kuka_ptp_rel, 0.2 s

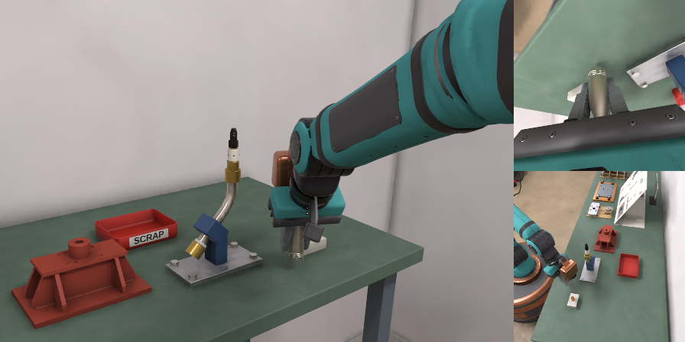R joints 21 -13 128 0 37 0, 557 -193 847, 45 -17 -88, 36 93 0, 26. Camera -84 340 1222, 78 -55 -29, -56 -82 3

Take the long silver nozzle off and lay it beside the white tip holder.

PTP_REL {A1 0.00, A2 0.32, A3 0.69, A4 0.00, A5 -1.00, A6 0.00}
GRIP(0.0)
